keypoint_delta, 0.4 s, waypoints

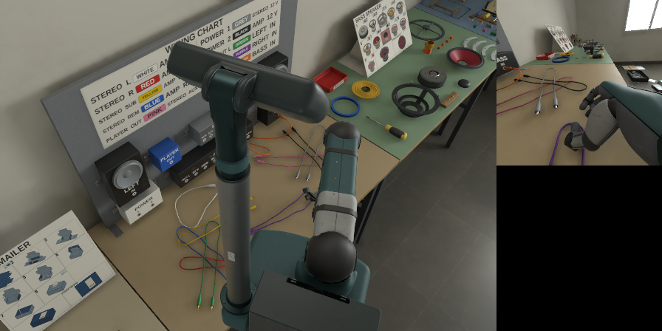R 251 1307 954, -41 71 58, 82 0 57, 18, tips 17 24 106, 17 70 108, 6 44 74. Base. Camera 1326, 0 77 64, 100 0 0

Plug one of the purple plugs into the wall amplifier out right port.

R499465500497501497504501502t500500500i500500500m500500500 B500500500
